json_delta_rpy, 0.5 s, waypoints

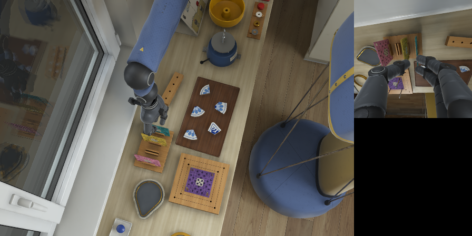R 722 120 170, -5 9 -100, -29 -96 -7, 12, tips 0 -18 176, 15 17 178, -15 17 179. Camera 506 577 1625, 9 -32 -94, -99 -15 -5

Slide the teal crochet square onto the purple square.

{"arm": {"position": {"x": 8.3, "y": -3.4, "z": -18.2}, "rotation": {"roll": -5.0, "pitch": -2.4, "yaw": 9.5}, "thumb": {"thumb_x": 0.0, "thumb_y": 0.8, "thumb_z": 0.0}, "index": {"index_x": 0.0, "index_y": -0.8, "index_z": -0.1}, "middle": {"middle_x": 0.0, "middle_y": 0.1, "middle_z": 0.0}}}
